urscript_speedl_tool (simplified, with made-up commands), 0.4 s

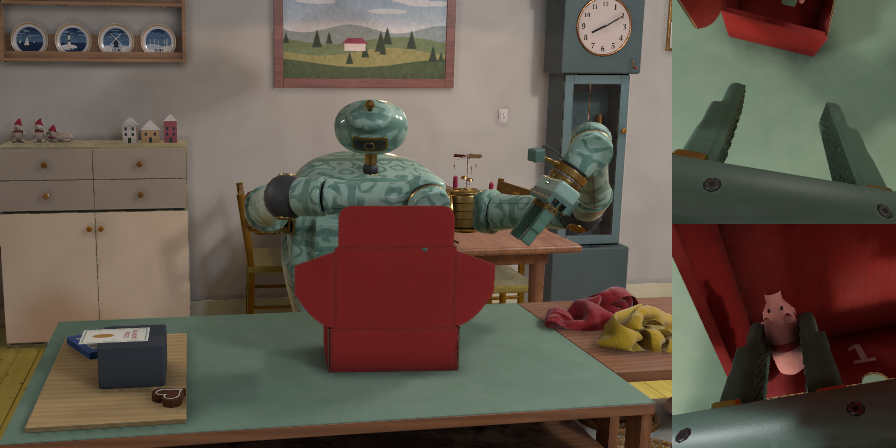R 167 450 1586, -1 100 -1, -100 -1 -8, 22. L 358 311 1608, -59 81 -6, -8 2 100, 56. Base. Camera 545, 0 18 98, 100 -1 0

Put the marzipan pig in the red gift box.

right: speedl(in_tool([-0.002, -0.002, 0.131, 0.00, 0.00, 0.00]), a=5)
right: rq_move(206)
left: speedl(in_tool([0.000, 0.000, 0.000, 0.00, 0.00, 0.00]), a=5)
left: rq_move(125)
set_base([0.000, 0.000, 0.000])
